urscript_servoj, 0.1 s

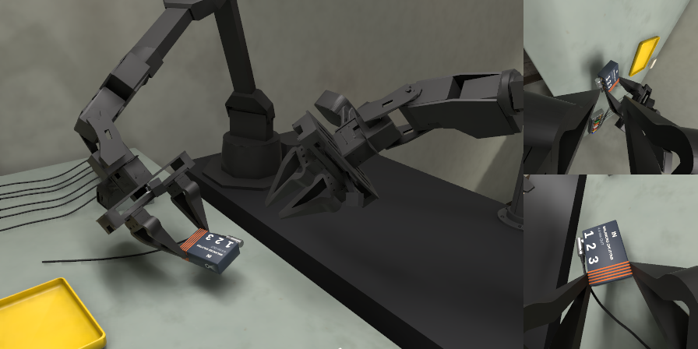R joints 26 22 99 42 73 85, 360 -177 907, -39 52 -76, 92 31 -26, 45. L joints 79 26 83 -52 40 3, 277 -87 977, 61 -48 -63, 68 -9 73, 28. Camera 609 343 1257, -53 -75 -40, -82 58 0
servoj([0.4582, 0.3779, 1.7360, 0.7312, 1.2766, 1.4846]) # right
rq_move(83) # right
servoj([1.3736, 0.4533, 1.4514, -0.9032, 0.7044, 0.0520]) # left
rq_move(147) # left

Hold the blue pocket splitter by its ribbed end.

servoj([0.4462, 0.3512, 1.7581, 0.7656, 1.2933, 1.6990]) # right
rq_move(121) # right
servoj([1.3646, 0.4736, 1.4189, -0.8894, 0.7002, 0.0349]) # left
rq_move(146) # left
